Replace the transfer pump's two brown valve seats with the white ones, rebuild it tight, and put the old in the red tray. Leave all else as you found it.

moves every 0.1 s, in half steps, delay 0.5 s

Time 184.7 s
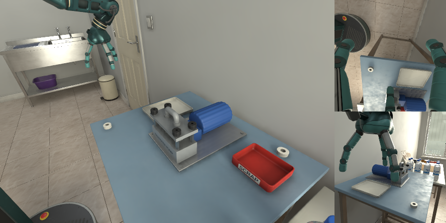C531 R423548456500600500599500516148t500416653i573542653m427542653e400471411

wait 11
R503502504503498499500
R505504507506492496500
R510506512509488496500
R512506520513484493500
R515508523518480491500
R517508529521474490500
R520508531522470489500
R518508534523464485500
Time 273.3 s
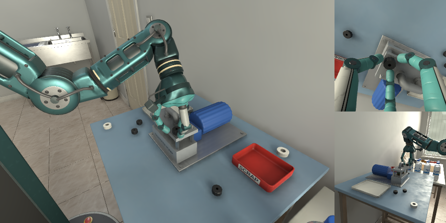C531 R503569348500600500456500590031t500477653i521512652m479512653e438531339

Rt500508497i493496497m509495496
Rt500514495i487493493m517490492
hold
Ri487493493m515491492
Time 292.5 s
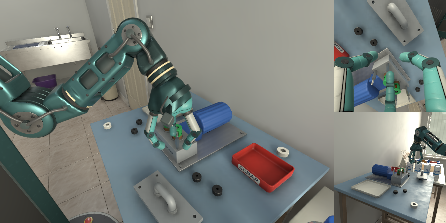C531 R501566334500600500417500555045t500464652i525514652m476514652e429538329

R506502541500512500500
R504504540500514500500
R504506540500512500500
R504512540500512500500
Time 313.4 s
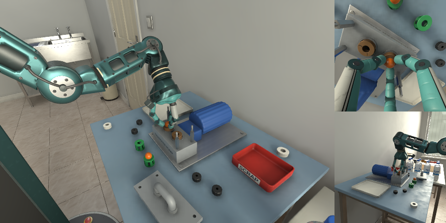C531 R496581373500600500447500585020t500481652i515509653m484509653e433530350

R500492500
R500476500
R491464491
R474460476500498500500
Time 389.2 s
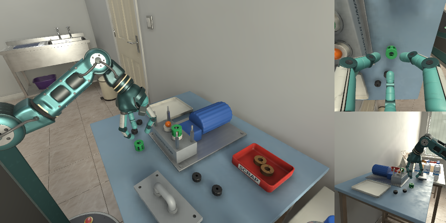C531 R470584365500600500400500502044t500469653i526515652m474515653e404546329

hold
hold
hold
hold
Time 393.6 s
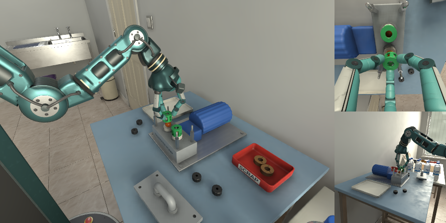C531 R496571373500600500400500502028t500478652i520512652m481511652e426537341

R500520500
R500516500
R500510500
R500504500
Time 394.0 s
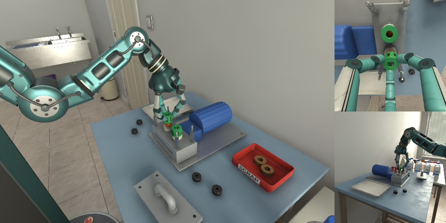C531 R497572373500600500400500502028t500478652i520512652m481511652e426537341

hold
hold
Rt500509496i490494496m510494495
Rt500503499i497498499m504498499
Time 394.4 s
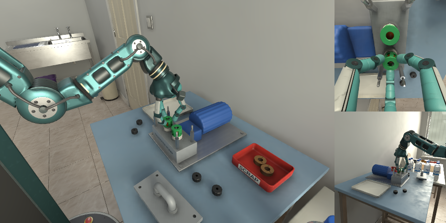C531 R497577373500600500400500502028t500478652i520512652m481511652e425538341

Rt500499500i501500500m499500500
Rt500499500i501501500m499501500
Rt500498500i501501500m499501500
Rt500498500i502501500m498501500
Rt500494500i504502500m496502500
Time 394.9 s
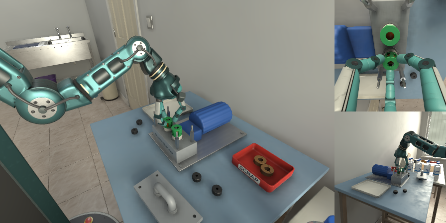C531 R497577373500600500400500502028t500478652i520512652m481511652e425538340

Rt500495500
Rt500497500i502501500
hold
R500498500
R500488500
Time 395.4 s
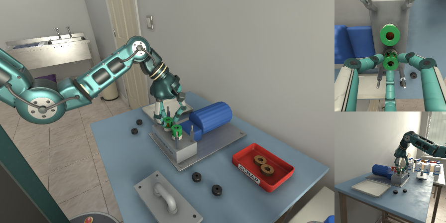C531 R497577373500600500400500502033t500476653i523513652m479512653e425538340

R500478500
R500468500
R500464500
R500476500
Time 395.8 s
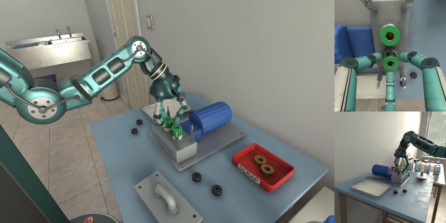C531 R497577373500600500400500502041t500471653i525515652m475514653e425538340

R500492500
hold
hold
R501484498t500498500i502501500m498501500
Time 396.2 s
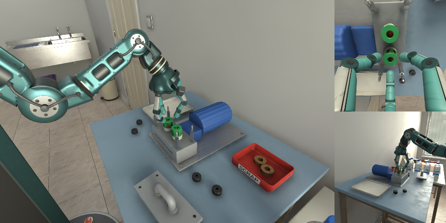C531 R497572373500600500400501502041t500471653i525515652m475514653e426537341

R499468497t500492500i506504500m493504500
R499462488502502501500t500487500i511506500m488507500
R500466478502504501500t500483500i514508500m485509500
R501478467500506500500t500482500i516509500m484509500
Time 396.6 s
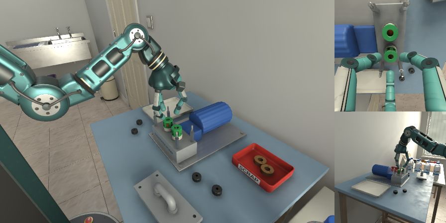C531 R497570373500600500400500502041t500471653i525515652m475514653e427537342

R500494460500508500500t500482500i517510500m484509500
R502506456500508500500t500482500i517510500m484510500
R502510456500508500500t500482500i517510500m483510500
R500512455499508502500t500484499i515508499m485509499
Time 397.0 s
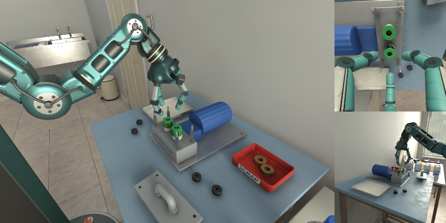C531 R497563372500600501400500503059t500461653i533519652m467519653e428536342

R500510455499508502500
R500510455498508499500
R500512455498506499500i502501500
R502510456500506500500
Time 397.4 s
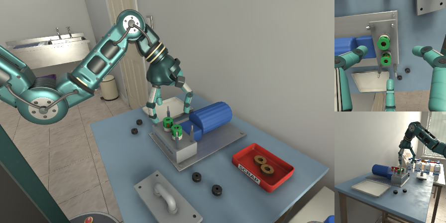C531 R497562363500600501400500508104t500439653i552530653m448530653e428537339

R502510456500508500500
R501510458500508500500
R499510457500508500500
R500512455500508500500
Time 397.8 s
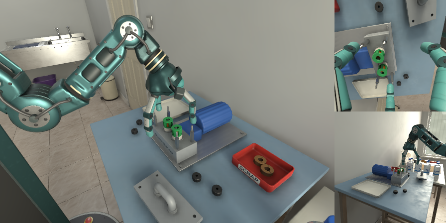C531 R497565353500600500401500514131t500426652i564537652m436537652e426539334

R500512455500508500500
R502510456498508499500
R502510456498508499500
R500510455500506500500
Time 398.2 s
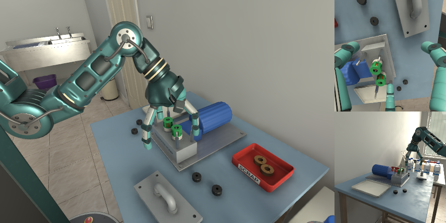C531 R498567343500600501402500520132t500426652i565537652m436537652e425540330

R500510455500506500500
R502510456500508500500
R501512458500508500500
R501514458500508500500
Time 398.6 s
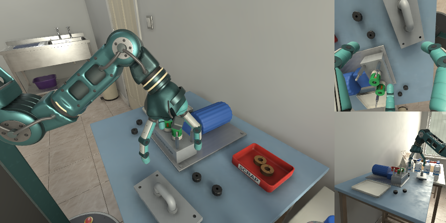C531 R498569334500600500403500526132t500426652i565537652m436537652e423541326

R500518460498508499500
R499528466
R499536475500504500500
R499540484
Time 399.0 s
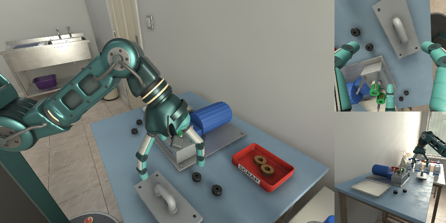C531 R498572324500600501405500531132t500426652i565537652m436537652e422542323

R501542494
R501542498
R500540500
R500524500
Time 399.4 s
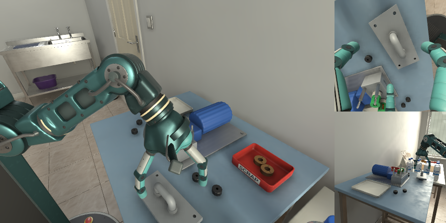C531 R498577316500600500407500536132t500426652i565537652m436537652e420543321

hold
R500500500
hold
R500502500
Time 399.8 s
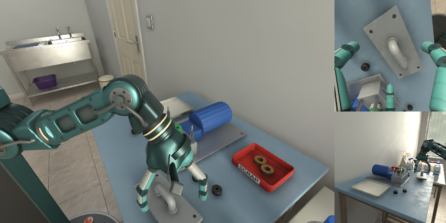C531 R498586314500600501407500536132t500426652i565537652m436537652e418543320

R498514499
R498528499
R498532499
R498528499
R498516499
hold
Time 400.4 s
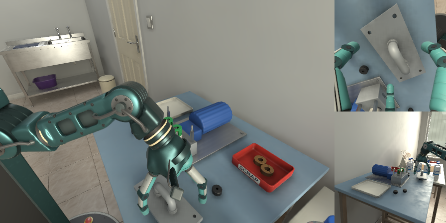C531 R498588314500600500407500536132t500426652i565537652m436537652e417544320

hold
hold
Rt500507500i495497500m505497500
hold
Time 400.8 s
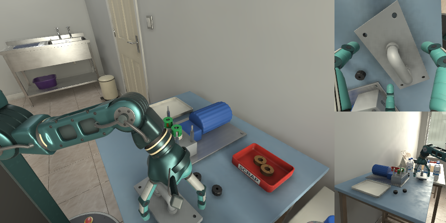C531 R498595314500600500407500536132t500426652i565537652m436537652e416544320

Ri495497500
Ri495497500m505497500
Ri495497500m505497500
Rt500501500i495497500m505497500
Rt500502500i500500501m505497500
Rt500504500i501501500m505497500
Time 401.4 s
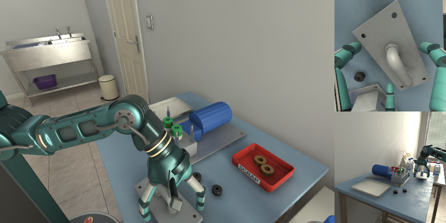C531 R498595314500600500407500536123t500431652i561535652m439535652e416544320

Rt500504500m505497500
Rt500504500m505497500
Rt500504500m505497500
R500500500m505497500
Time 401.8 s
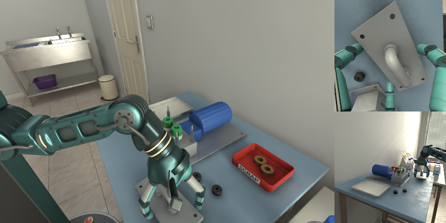C531 R498595314500600500407500536113t500433652i556532652m445532652e416544320

Rt500503500m505497500
Rt500503500m500500501
Rt500503500m499501500
Rt500503500
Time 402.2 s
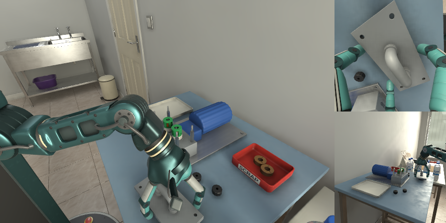C531 R498595314500600500407500536107t500438652i557533652m450529652e416544320

Rt500503501
Rt500503500
Rt500503500
hold
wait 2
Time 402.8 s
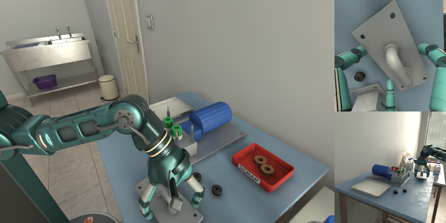C531 R498595314500600500407500536104t500442652i558534652m452528652e416544320

Rt500499500i495497501m504498500
Rt500507500i485491501m513492499
Rt500515499i476486500m522487497
Rt500518499i473484499m524486496
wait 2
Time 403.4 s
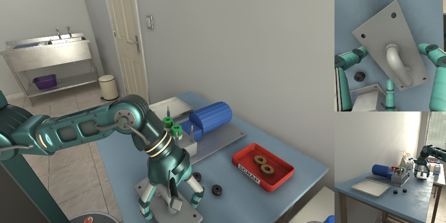C531 R498595314500600500407500536102t500444652i558534652m452528652e416544320

Rt500509498
Rt500509498
Rm519490496
R500490500m518490496
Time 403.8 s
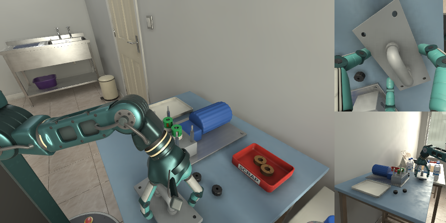C531 R498595314500600500407500536093t500451653i558533652m458524652e416544320

R500474500m519490496
R501452503498500499500m519490496
R501430507m519491496
R502418521m519491496
R506416541499502502500m519491496
R508426560499504502500m519491496
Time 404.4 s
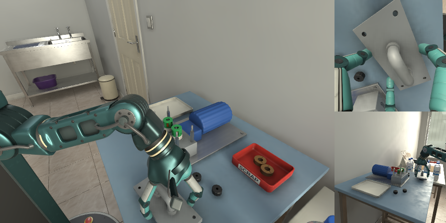C531 R498595314500600500407500536091t500453652i558534652m459524652e416544320

R511440575502506501500m519491496
R510454586502506501500m519492496
R510462590500506500500m519492496
R511468593500508500500m519492496
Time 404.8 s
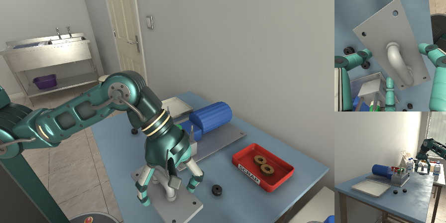C531 R498581316501600500407501537091t500453652i558534652m459524653e418543321

R511468593499508502500m520492496
R513470594501506503500m520492496
R512474596502506501500m520493496
R509490588500506500500i472484499m520493496
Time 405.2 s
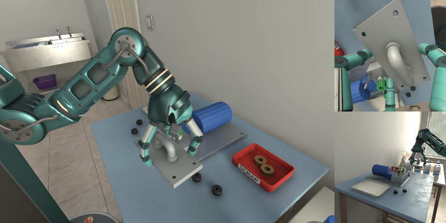C531 R500567332500600500408500540091t500453652i558534652m459524653e426540327

R509514574500504500500m520493496
R506530550m520493496
R502534526501502498500m520493496
R501526507m520494496
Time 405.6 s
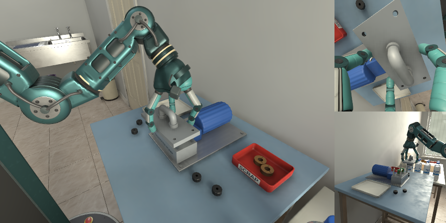C531 R503561353500600500411500545091t500453652i558534652m459524653e434534338

Rm520494496
Rm520494496
Rm521494496
Rm521494495
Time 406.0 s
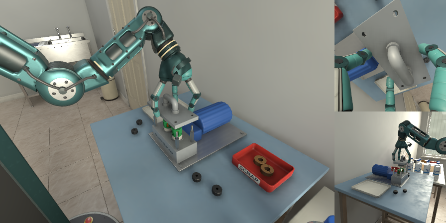C531 R505563369499600499412500548091t500453652i558534652m459523653e437529346

R500502500m521495495
R500506500m521495496
R500508500m520495496
R500510500m520495496
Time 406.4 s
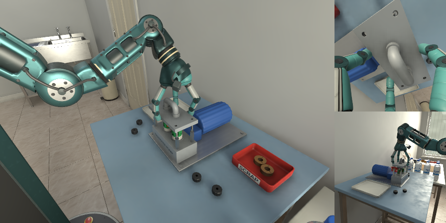C531 R505566370500600500413500549091t500453652i558534652m459523653e436530346

R499510502t501507499m520496496
R499510502m520496496
R498510499m520496496
R499510497t501507499m520496496
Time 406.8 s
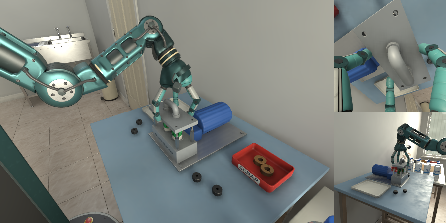C531 R505567370500600500413500549091t500453652i558534652m460523652e435530346

R499510497t501507499m520496496
R498510499t501507499m520496496
R498510499t501507499m520496496
R498510499t501507499m520497496
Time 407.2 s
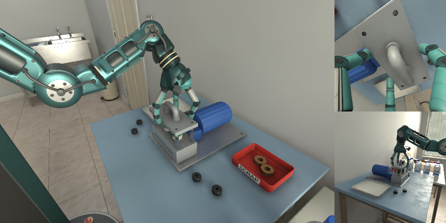C531 R505570370500600500413500549091t500453652i558534652m460523652e435531346

R498510499m520497496
R498508499m520497496
R498506499m520497496
Rm520497496
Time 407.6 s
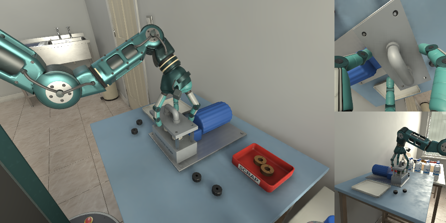C531 R505572370500600500413500549091t500453652i558534652m460523652e434531346

Rt501506499m520497496
Rt501506499m520497496
Rt501506499m520497496
Rt501506499m520498496
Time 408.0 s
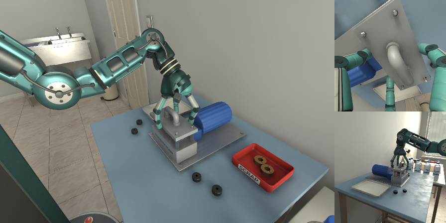C531 R505575370500600500413500549091t500453652i558534652m460523652e434531345

R498500499t501504499i481490500m512497498
Rt500501500i496498501m503500500
Rt500499500i501500500m499500500
Rt500499500i501501500m499501500
R498500499t500498500i501501500m499501500
Rt500497500i501501500m498501500
Rt500489500i505503500m491505500
Rt500480500i510506500m482511500
Rt500478499i511506500m475514498
Rt500485500m484509499
Rt500494500m494503500
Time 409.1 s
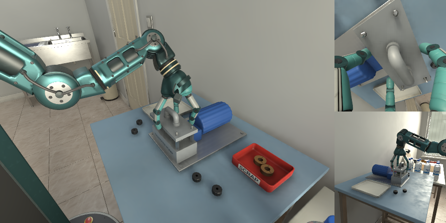C531 R505575370500600500413500549096t500451652i561535652m458524652e434531345

hold
Ri499499501m502499501
Ri498499500
R500496500i496498500
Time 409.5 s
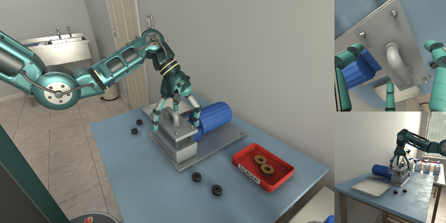C531 R505575370500600500413500549133t500430652i572541652m438536652e434532345

R500486500i496498500
R500476500i496498500
R500466500i497498500
R500466500i496498500
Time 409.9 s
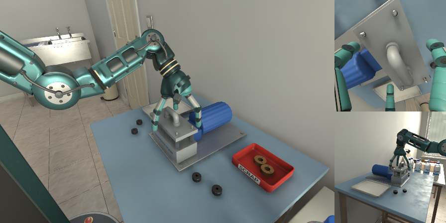C531 R505575370500600500413500549138t500426652i573542652m436537652e434532345

R500478500i496498500
hold
hold
hold
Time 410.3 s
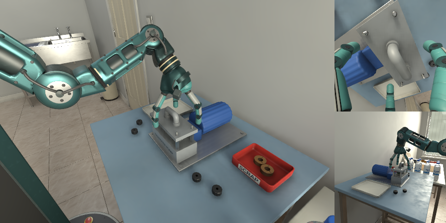C531 R505571370500600500413500549133t500426652i568539653m436537653e434531346

R500484500t500503500i497499500m503498500
R500468500t500509500i493496500m508495500
R500460500t500511500i490494500m510494500
R501458498t500509500i490494500m510494500
R501458494t500506500i490494500m510494500
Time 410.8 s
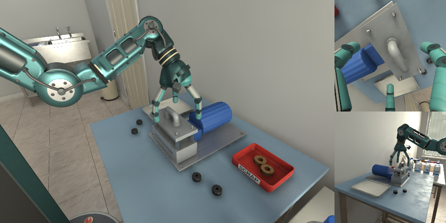C531 R505567370500600500413500549130t500427652i563537653m436537653e435530346

R505462487t500504500i490494500m510494500
R508476475t500505500i490494500m510494500
R510490467t500507500i490494500m510494500
R509502460t500508500i490494500m510494500
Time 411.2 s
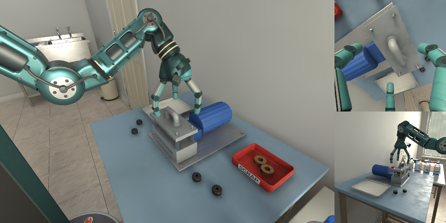C531 R505562370500600500413500549115t500434652i557533653m443533653e437529347

R509510460t500509500i490494500m510494500
R511514461t500509500i489494500m511494500
R513514462t500512500i489494500m511494500
R511514461t500512500i489494500m511494500
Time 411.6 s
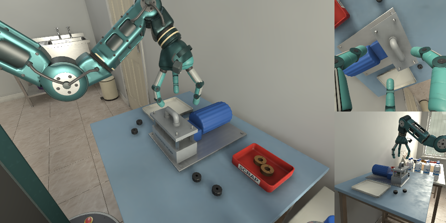C531 R506554367501600500413501549092t500441652i545526653m454526653e439527347

R511514461t500512500i495497500m505497500
R510514463t500512500i496498500m504498500
R511514461t500502500i498499499m502499499
R511514461t500503499i491495497m509495497
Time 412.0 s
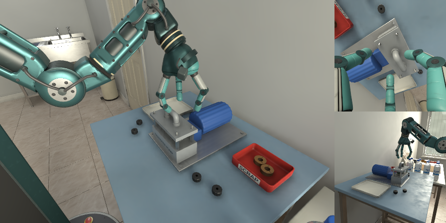C531 R508555359500600500413500549068t500452652i534519653m466520653e440529342

R511514461t500502500i499499500m501499500
R511514461t500504501
R511514461t500504500
R510514463i498499499m502499499
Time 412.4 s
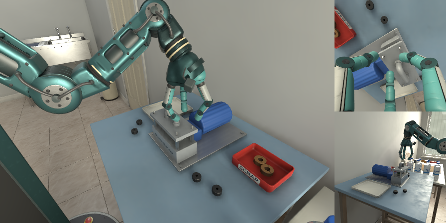C531 R511559350500600500413500549044t500466652i525514653m475514653e440530338

R509516464t500502500i501501500m499500500
R507524468
R507530472500500500500
R505536482
